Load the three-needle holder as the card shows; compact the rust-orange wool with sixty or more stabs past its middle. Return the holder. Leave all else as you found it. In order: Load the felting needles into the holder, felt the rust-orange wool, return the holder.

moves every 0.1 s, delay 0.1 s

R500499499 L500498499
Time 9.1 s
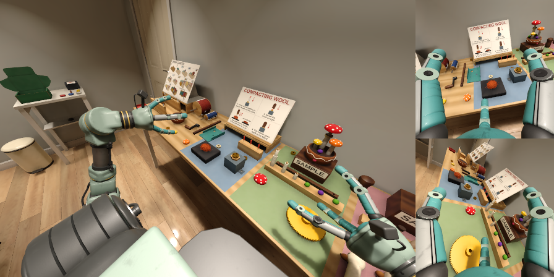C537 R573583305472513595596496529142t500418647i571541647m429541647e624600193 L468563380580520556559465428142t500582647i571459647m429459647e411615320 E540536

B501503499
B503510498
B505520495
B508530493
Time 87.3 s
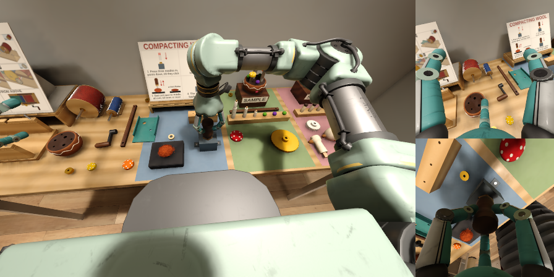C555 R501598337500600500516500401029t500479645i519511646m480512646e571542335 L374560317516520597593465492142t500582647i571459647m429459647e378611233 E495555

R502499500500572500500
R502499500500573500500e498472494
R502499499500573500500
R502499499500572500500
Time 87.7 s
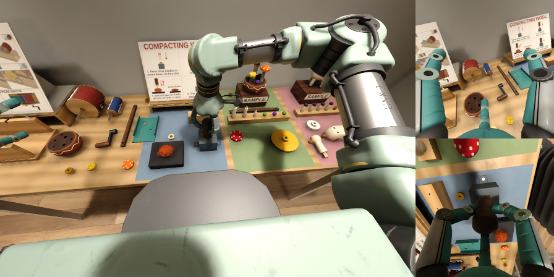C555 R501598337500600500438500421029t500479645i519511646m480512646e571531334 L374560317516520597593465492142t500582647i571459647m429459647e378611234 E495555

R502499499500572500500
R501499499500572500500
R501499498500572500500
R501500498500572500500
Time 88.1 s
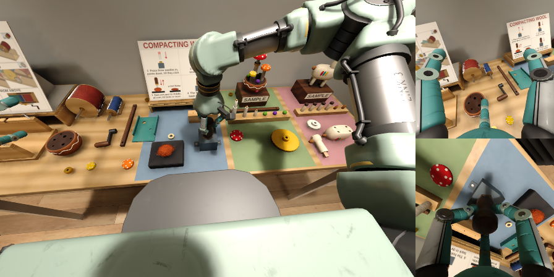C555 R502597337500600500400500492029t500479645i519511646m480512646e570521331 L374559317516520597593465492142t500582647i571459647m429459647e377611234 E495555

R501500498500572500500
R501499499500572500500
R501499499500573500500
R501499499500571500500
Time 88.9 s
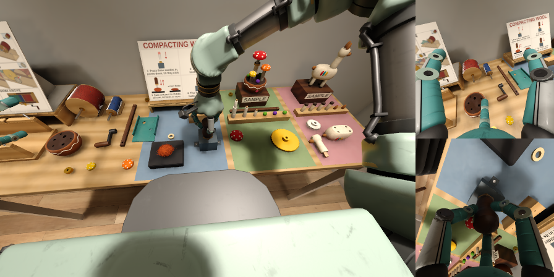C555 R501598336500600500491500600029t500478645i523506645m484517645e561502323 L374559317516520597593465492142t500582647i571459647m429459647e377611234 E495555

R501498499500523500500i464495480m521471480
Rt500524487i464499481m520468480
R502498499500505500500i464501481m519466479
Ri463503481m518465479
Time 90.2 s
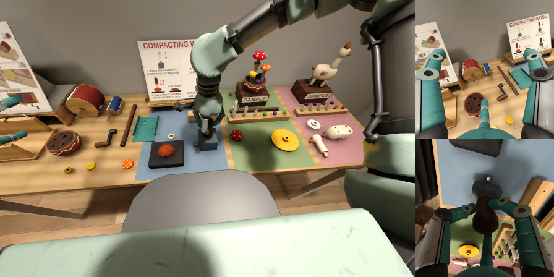C555 R501598337500600500523500597036t500475646i526502645m482519646e559501322 L374559317516520597593465492142t500582647i571459647m429459647e377611234 E495555

Ri501511501m494497500
Rt500498501i499508502m496497501
Ri498505501m497498501
R501498499i499502500
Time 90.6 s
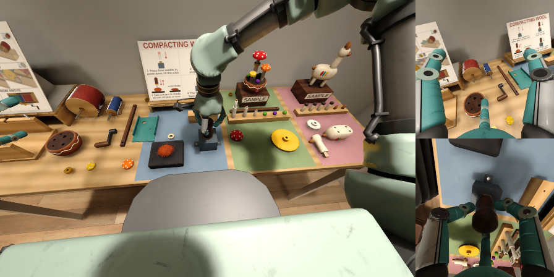C555 R501598336500600500523500597044t500471646i528513646m475516646e559501322 L374559317516520597593465492142t500582647i571459647m429459647e377611234 E495555

R501496499i499501500
hold
R501496499
hold
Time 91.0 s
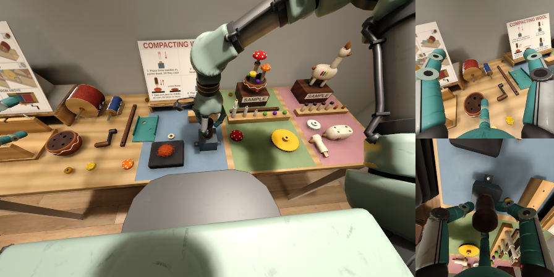C555 R501597336500600500523500597045t500470647i526515647m474515647e559500322 L374559317516520597593465492142t500582647i571459647m429459647e377611234 E495555

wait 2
R501499499
Le497496490
Le494491478
Le492486469
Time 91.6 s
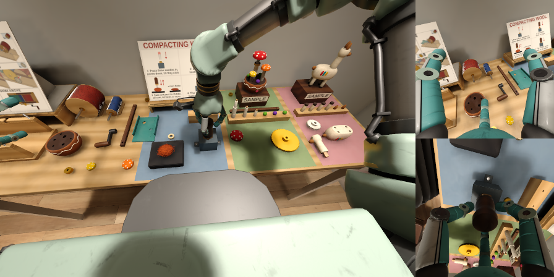C555 R501597336500600500523500597045t500470647i526515647m474515647e560500322 L374559317516520597593464492142t500582647i571459647m429459647e377610233 E495555

Le492483467
Le492481467
Le492480468
Le492478469
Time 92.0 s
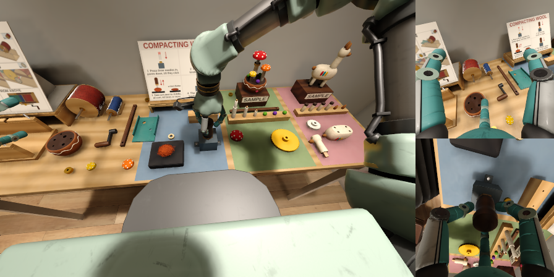C555 R501597336500600500523500597045t500470647i526515647m474515647e560500322 L374559317516520597593465492142t500582647i571459647m429459647e374606223 E495555

Le493479473
hold
hold
hold
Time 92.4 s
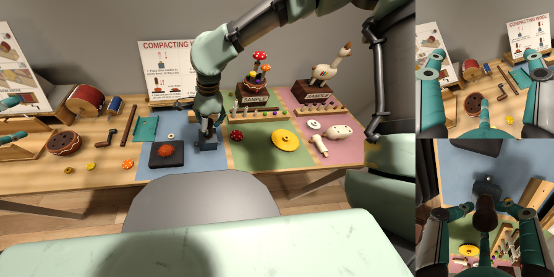C555 R501597336500600500523500597045t500470647i526515647m474515647e560500322 L374559317516520597593465492142t500582647i571459647m429459647e372599213 E495555

hold
hold
Lt500492504i495502502m505503502
Lt500460510i483508507m516509507
Lt500428506i463518510m536521510
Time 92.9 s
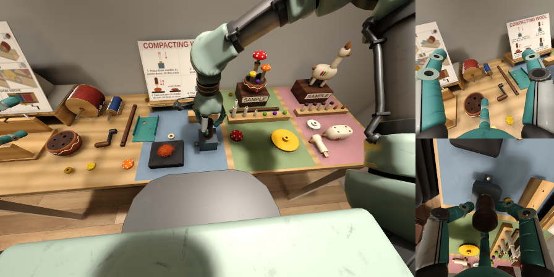C555 R501597336500600500523500597045t500470647i526515647m474515647e560500322 L374559317516520597593465492141t500576649i568460648m432461648e372599213 E495555

Lt500409486i453523507m545527507
Lt500425474i458521502m540524502
Li475513499m523514499
Li489506499
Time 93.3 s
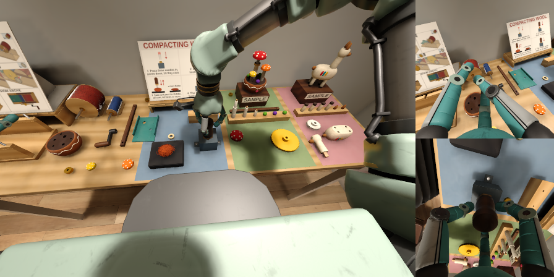C555 R501597336500600500523500597045t500470647i526515647m474515647e560500322 L374559317516520597593465492035t500476638i521483657m477487657e372599213 E495555

Lt500498498i495503498m505503498
Lt500511507i493506490m507504490
Lt500523514i497505472m505502472
Lt500527514i504502459m499498459
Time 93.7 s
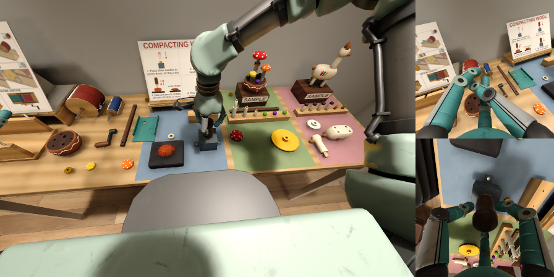C555 R501597336500600500523500597045t500470647i526515647m474515647e560500322 L374559317516520597593465492017t500475636i508492649m489495649e372599213 E495555

Lt500520508i509498468m493495468
Lt500518508
Lt500508502i502497491m498497491
Lt500503500i502498495m498499497
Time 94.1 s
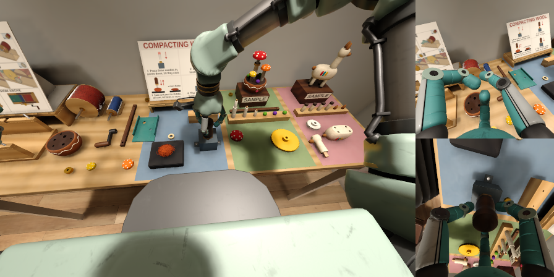C555 R501597336500600500523500597045t500470647i526515647m474515647e560500322 L374559317516520597593465492009t500498646i515492612m485491612e372599213 E495555

Rt500502500i498500500m502499500 Lm499499497
Rt500505500i496498500m505497500
Rt500505500i496498500
Rt500505500i496497500m505497500
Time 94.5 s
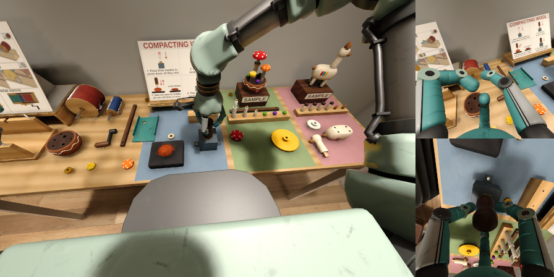C555 R501597336500600500523500597039t500473647i524514647m477514647e560500322 L374559317516520597593465492009t500500646i516490608m484490608e372599213 E495555

Rt500505500i496497500m505497500
Rt500502499i498499499m502498499
Rt500512495i485491493m515491492
Rt500521489i473485484m526485483
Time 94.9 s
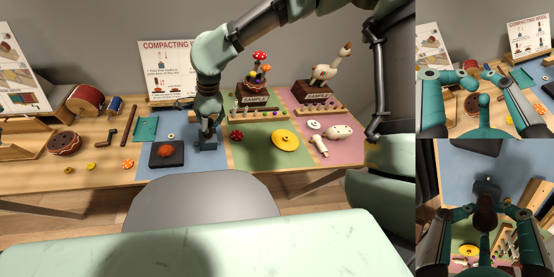C555 R501597336500600500523500597034t500475647i523513647m479512647e560500322 L374559317516520597593465492010t500500646i517490608m484490608e372599213 E495555

Rt500526486i467482478m532482478
R501494499 L505500499495500489500
R501487499 L510503500489501474500
R501475499m530482479 L519508501482501461500
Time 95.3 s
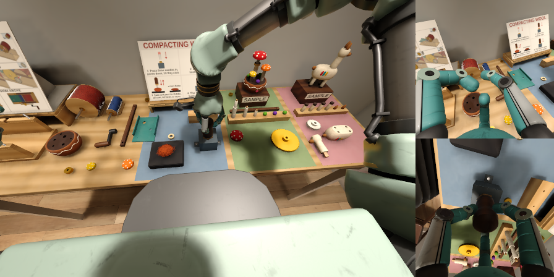C555 R501597336500600500523500597030t500478646i521512646m481512646e560500322 L374559317517521596591459493010t500500646i517490608m484490608e372599213 E495555

R501463499e511491493 L527513502478500455500
R500453498e513489491 L534517502475498454500
R499448498 L537519502473497454500
R488453494i470482480 L539519503471495456500
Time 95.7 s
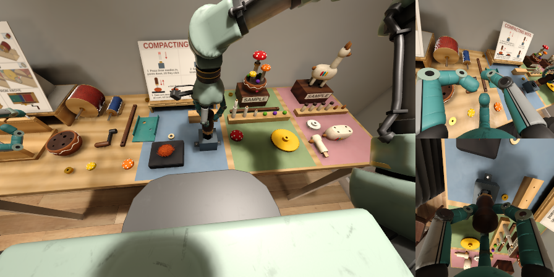C555 R501585336500600500523500597030t500478645i520513646m480511646e563497319 L383564318531533589560421508010t500500646i517490608m484490608e369596216 E495555

R474464489 L538519502469494457500
R459478483 L537519503468492458500
R451489481 L537520503467491459500
R449496480e453502500 L538520503465490461500
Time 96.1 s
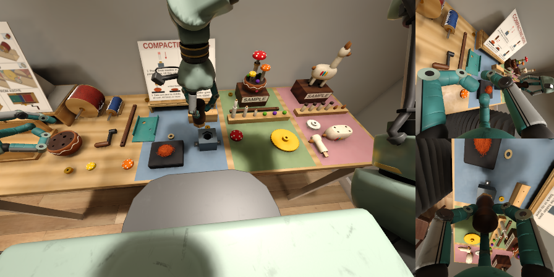C555 R492574333500600500523500597030t500478645i520513646m480511646e558491315 L396572319544544578515410542010t500500646i517490608m484490608e367593220 E495555

R449499479e454508503 L538519503463489463500
R449499479e454510501 L539518503462487465500
R449499479e453511499 L538519503461486467500e489481519
R453506481e456517502 L538519503460485469500e489479521
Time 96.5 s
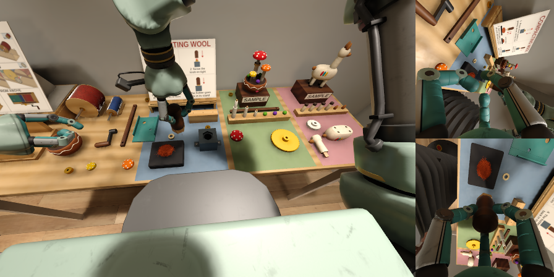C555 R475574327500600500523500597030t500478645i520513646m480511646e543492315 L409579320555553564474438574010t500500646i517490608m484490608e364589226 E495555

R460514483e462523507 L537519503458484471500e489477523
R472520488e474526511 L538519503457483473500
R485520493e485524512 L538520503456483475500
R495514497e493517510 L538520503455482478500e496487535
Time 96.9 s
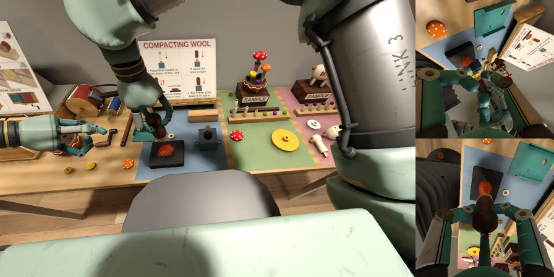C555 R462578322500600500523500597030t500478645i520513646m480511646e530498316 L421586320564561547447490584010t500500646i517490608m484490608e361582233 E495555

R500506498i470481479m532484479e498510506 L538521503454481480500e502499540
L537522503454480483500e509514545
L537524502453480485500e514523546
L536524502453480487500
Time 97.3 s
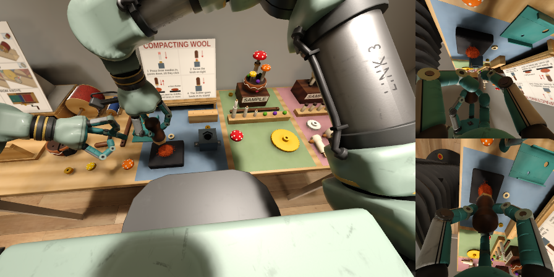C555 R461581322500600500523500597030t500478645i521512646m481512646e529502319 L433594321570565529435543562010t500500646i517490608m484490608e360581245 E495555

L536525503452480490500
L535526503456482493500
L534526502462484495500
L529523501474489498500
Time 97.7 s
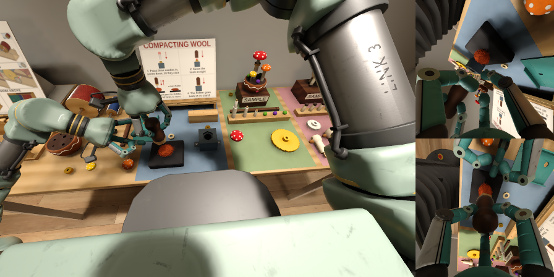C555 R461581321500600500523500597030t500478645i521512646m481512646e529502318 L445603322574567509433572516010t500500646i517490608m484490608e367589260 E495555

L522519500486494499500
L514511499
L507505499499499500500
hold
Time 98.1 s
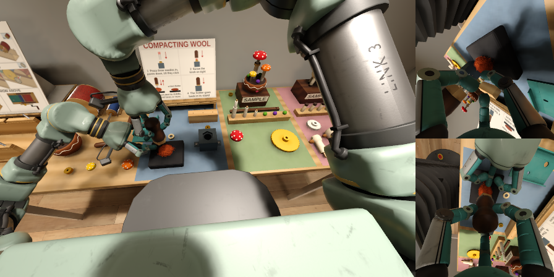C555 R461581321500600500523500597030t500478645i521512646m481512646e529502318 L451609322574567502433574498010t500500646i517490608m484490608e372595266 E495555

hold
L501499499
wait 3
L501498499
L501497498
hold
hold
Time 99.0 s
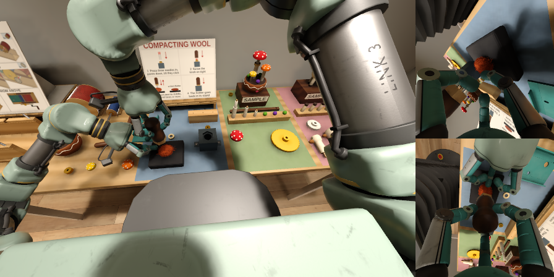C555 R461581321500600500523500597030t500478645i521512646m481512646e529502318 L452609322574567503433574498010t500500646i517490608m484490608e372595266 E495555

hold
L507499500
L511500501
L513505501
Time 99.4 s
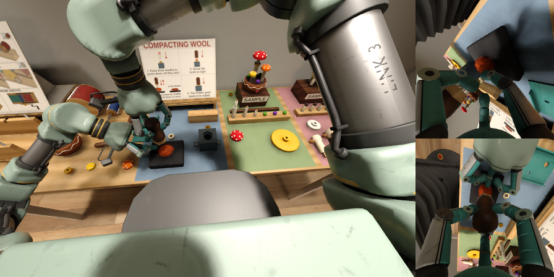C555 R461581321500600500523500597030t500478645i521512646m481512646e529502318 L453609322574567503433574498010t500500646i517490608m484490608e372595266 E495555

L511511500
L507513499
L504513499
L501510499
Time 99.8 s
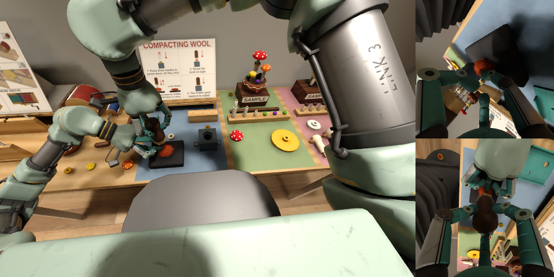C555 R461581321500600500523500597030t500478645i521512646m481512646e529502318 L456612322574567503433574498010t500500646i517490608m484490608e374598267 E495555

L501509499
hold
Lt500501501
L501500499
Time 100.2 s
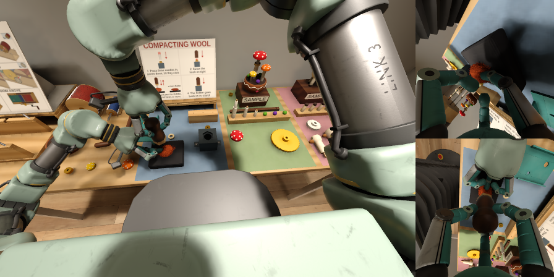C555 R461581321500600500523500597030t500478645i521512646m481512646e529502318 L456615322574567503433574498010t500499646i517490608m484490608e375599266 E495555

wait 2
R502498497
R503500494
R503518494 Lt500502501
R502536496
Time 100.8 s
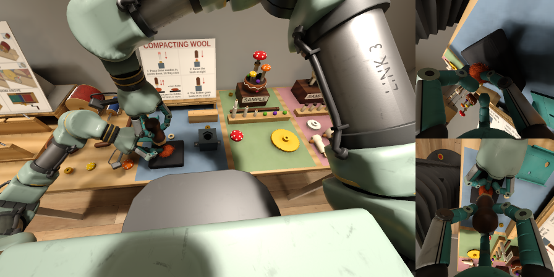C555 R461582321500600500523500597030t500478645i521512646m481512646e529502318 L456615322574567503433574498010t500499646i517490608m484490608e375599266 E495555

R502537498 Lt500503502
R501518499
R501485499
R502461499
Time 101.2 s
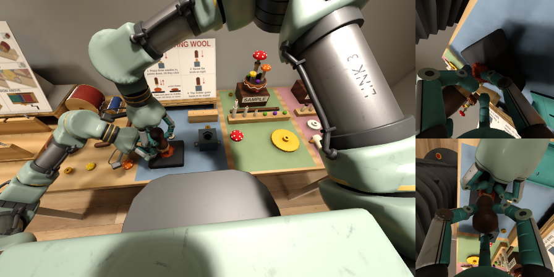C555 R461591320500600500523500597030t500478645i521512646m481512646e527507321 L456615322574567503433574498010t500500647i517490608m484490608e375599266 E495555

R504461500
R506479501
R505512501
R503536501
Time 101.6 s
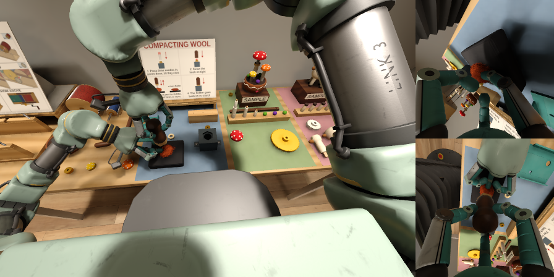C555 R462582321500600500523500597030t500478645i521512646m481512646e530501319 L455615322574567503433574498010t500500647i517490608m484490608e374599266 E495555

R502536500
R501518499
R501485498
R502461499 Lt500503501
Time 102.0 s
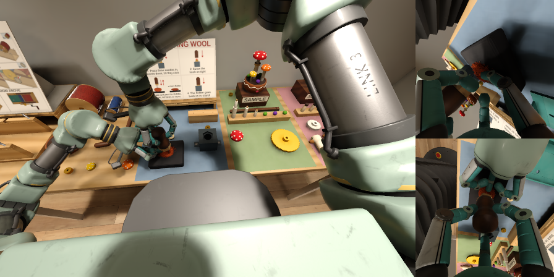C555 R463591321500600500523500597030t500478645i521512646m481512646e528506321 L456615322574567503433574498010t500500647i517490608m484490608e375599266 E495555

R503461501
R504479502
R504513502
R502536502
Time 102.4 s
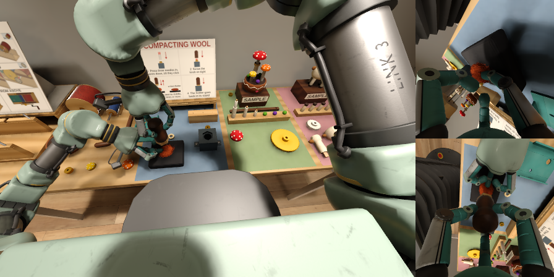C555 R463582321500600500523500597030t500478645i521512646m481512646e530501319 L455615322574567503433574498010t500500647i517490608m484490608e374599266 E495555

R502536500 Lt500502501
R501518499
R501485498
R502462499 Lt500502501
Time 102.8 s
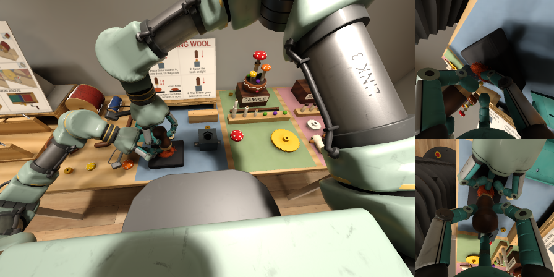C555 R463591322500600500523500597030t500478645i521512646m481512646e529506321 L456615322574567503433574498010t500500647i517490608m484490608e375599266 E495555

R502461501
R502479502
R502512503
R501536502
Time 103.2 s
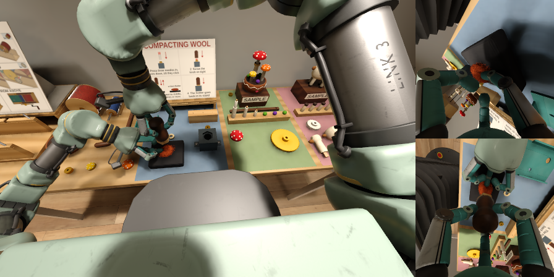C555 R464582322500600500523500597030t500478645i521512646m481512646e531501319 L455615322574567503433574498010t500500647i517490608m484490608e374599266 E495555

R501536500
R501518499
R501485498
R501462498
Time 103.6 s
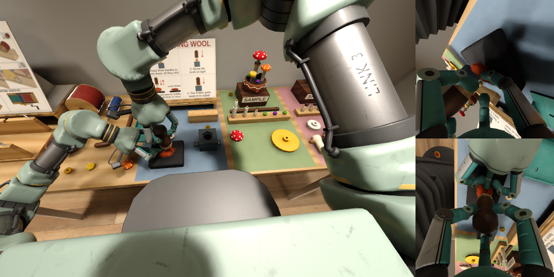C555 R464591323500600500523500597030t500478645i521512646m481512646e529506321 L456615322574567503433574498010t500500646i517490608m484490608e375599266 E495555

R500461500
R499479502
R500512502
R500536501e493525513
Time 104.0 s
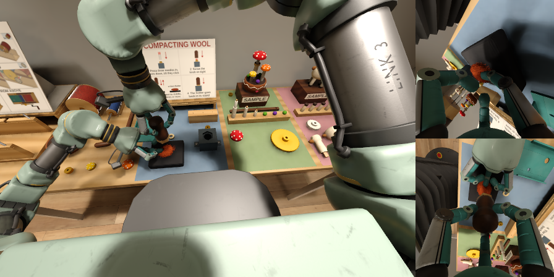C555 R463582323500600500523500597030t500478645i521512646m481512646e531501319 L455615322574567503433574498010t500500646i517490608m484490608e374599266 E495555

R501536500
R501518499
R501485499
R501462498
